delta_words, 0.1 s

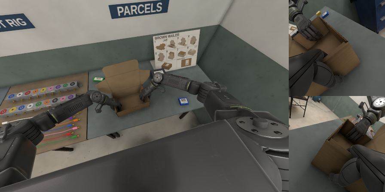R 12 638 362, -2 99 -11, -93 -6 -36, 20, tips 13 26 103, 18 58 105, 4 59 105, -10 61 102, -24 57 92. L -199 644 282, -5 99 -13, -94 -9 -33, 6, tips 13 -31 104, 17 -49 104, 3 -49 104, -10 -50 101, -24 -48 92. Base. Head -16 58. Camera 662, 0 85 52, 100 0 0

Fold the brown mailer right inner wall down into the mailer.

R right 2 down 7 away 1 tipnear 1 cw 1 tipright 1 close 19t502524490i499487496m500493497r500497499l501498500 L down 6 near 1 tipnear 1 tipright 1 close 6t500490497i500503499m500500500r500499500l501499500 B500500500
